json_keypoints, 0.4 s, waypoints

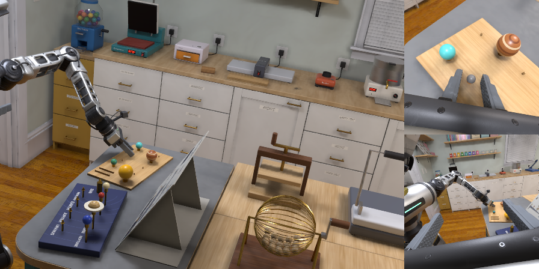R 372 -97 1257, -26 96 -7, 95 27 13, 110. L 383 548 910, 50 49 -71, 70 -72 0, 34. Camera 1536 -968 1826, -45 81 -39, 84 53 13
{"right": {"points": [403.5, -212.5, 1265.8, 310.2, -114.4, 1249.0, 434.3, -79.6, 1265.8]}, "left": {"points": [322.6, 489.2, 995.5, 401.9, 528.4, 910.0, 363.8, 567.4, 909.9]}}

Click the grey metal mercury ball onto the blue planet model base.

{"right": {"points": [403.8, -212.4, 1265.1, 310.4, -114.3, 1248.3, 434.5, -79.4, 1265.1]}, "left": {"points": [322.7, 489.2, 995.5, 392.5, 538.1, 910.0, 373.3, 557.7, 909.9]}}
